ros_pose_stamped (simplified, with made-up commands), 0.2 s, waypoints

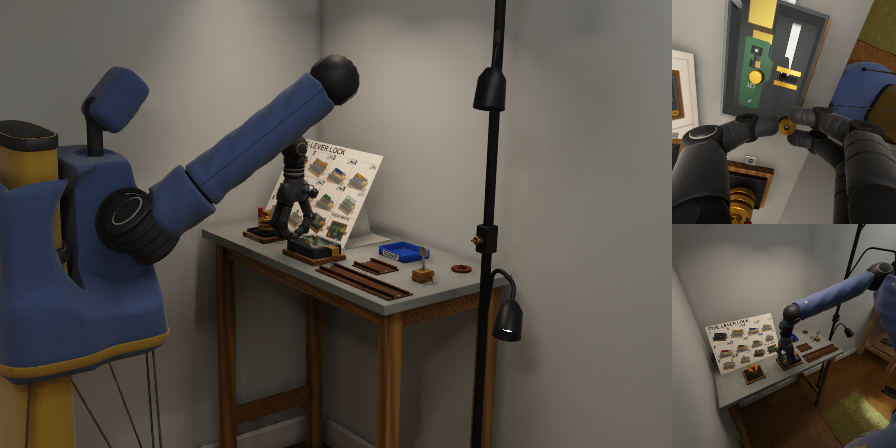R 643 11 912, 1 0 -100, -97 -23 -1, 9, tips 0 -17 158, 15 14 159, -15 15 160. Base. Camera -837 -2288 1658, 56 79 -25, 82 -57 1
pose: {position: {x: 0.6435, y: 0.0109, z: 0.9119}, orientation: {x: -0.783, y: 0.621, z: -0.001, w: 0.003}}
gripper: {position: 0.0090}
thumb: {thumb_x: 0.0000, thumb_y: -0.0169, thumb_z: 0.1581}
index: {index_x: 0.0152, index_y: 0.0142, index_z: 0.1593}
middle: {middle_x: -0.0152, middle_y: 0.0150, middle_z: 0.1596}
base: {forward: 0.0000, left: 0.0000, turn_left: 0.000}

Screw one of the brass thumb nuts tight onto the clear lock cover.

pose: {position: {x: 0.6431, y: 0.0097, z: 0.9104}, orientation: {x: -0.633, y: 0.774, z: -0.001, w: 0.003}}
gripper: {position: 0.0000}
thumb: {thumb_x: 0.0000, thumb_y: -0.0105, thumb_z: 0.1550}
index: {index_x: 0.0152, index_y: 0.0097, index_z: 0.1573}
middle: {middle_x: -0.0152, middle_y: 0.0106, middle_z: 0.1576}
